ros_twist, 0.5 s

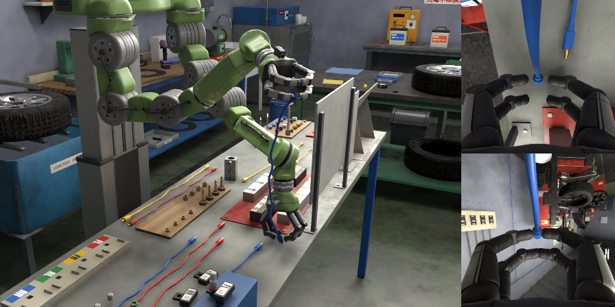R 685 -307 492, 71 -65 -26, 67 74 -1, 9, tips 17 -13 131, 18 12 130, -18 5 131, -18 -5 131. L 598 -126 10, 9 -14 -99, -99 9 -10, 27, tips 18 21 131, 18 -22 131, -18 -22 131, -18 22 131. Base. Camera 1017 -1312 720, -42 84 -34, 89 45 1

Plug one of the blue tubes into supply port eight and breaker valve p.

right_twist: {linear: {x: 0.001, y: 0.000, z: 0.000}, angular: {x: 0.00, y: 0.00, z: 0.00}}
right_gripper: {position: 0.000}
right_thumb: {thumb_x: 0.000, thumb_y: 0.000, thumb_z: 0.000}
right_index: {index_x: 0.000, index_y: 0.000, index_z: 0.000}
right_middle: {middle_x: 0.000, middle_y: 0.000, middle_z: 0.000}
right_ring: {ring_x: 0.000, ring_y: 0.000, ring_z: 0.000}
left_twist: {linear: {x: 0.001, y: 0.000, z: -0.001}, angular: {x: 0.00, y: 0.00, z: 0.00}}
left_gripper: {position: 0.027}
left_thumb: {thumb_x: 0.000, thumb_y: 0.000, thumb_z: 0.000}
left_index: {index_x: 0.000, index_y: 0.000, index_z: 0.000}
left_middle: {middle_x: 0.000, middle_y: 0.000, middle_z: 0.000}
left_ring: {ring_x: 0.000, ring_y: 0.000, ring_z: 0.000}
cmd_vel: {linear: {x: 0.000, y: 0.000}, angular: {z: 0.000}}
